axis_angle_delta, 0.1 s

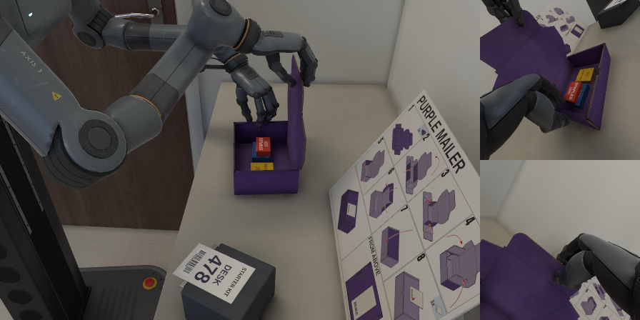R 587 27 1031, 39 5 -92, 91 10 40, 9, tips 17 33 124, 25 59 125, 6 58 125, -14 58 121. L 508 162 855, 10 -9 -99, -68 72 -14, 23, tips 17 -26 123, 25 -67 125, 6 -64 121, -14 -68 121. Base. Camera 445 -753 1394, 2 81 -59, 100 -4 -2

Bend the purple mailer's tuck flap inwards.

right position: 0.2 0.1 0.0; rotation: -0.17 0.98 -0.05 0.1; gripper: 0.0; thumb: 0.0 0.3 0.0; index: -0.1 -0.5 0.0; middle: 0.0 -0.6 0.0; ring: 0.1 -0.6 0.0
left position: -0.4 0.4 -1.4; rotation: 0.22 0.98 0.00 1.9; gripper: 2.7; thumb: 0.0 0.0 0.0; index: 0.0 0.0 -0.1; middle: 0.0 -0.6 0.6; ring: 0.0 0.0 0.0
base: 0.0 0.0 0.0
